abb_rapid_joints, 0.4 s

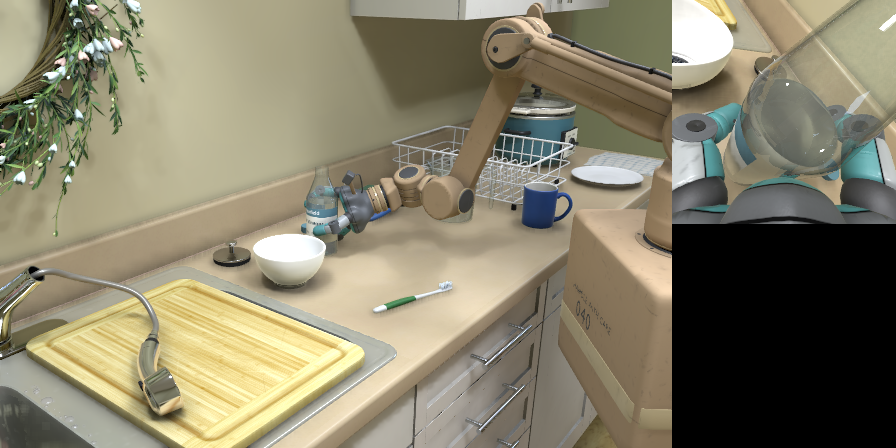R joints 47 75 157 66 56 14, 633 -398 67, 93 12 -34, 12 -99 0, 77, tips 0 -53 119, 37 22 119, -43 25 119. Torso joints 269. Camera 579 996 565, 1 -94 -34, -100 -1 0
MoveAbsJ [46.6,74.7,157.0,66.0,56.1,14.1], vmax, fine, tool0;
g_MoveTo 76.7;
Set_thumb [0.0,-53.1,119.2];
Set_index [37.4,21.6,118.7];
Set_middle [-43.2,24.9,119.1];
Set_torso [268.5];

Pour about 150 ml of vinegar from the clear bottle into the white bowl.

MoveAbsJ [46.7,75.2,157.0,66.0,56.2,14.1], vmax, fine, tool0;
g_MoveTo 55.8;
Set_thumb [0.0,-35.8,116.0];
Set_index [27.5,16.5,116.0];
Set_middle [-22.6,13.6,113.0];
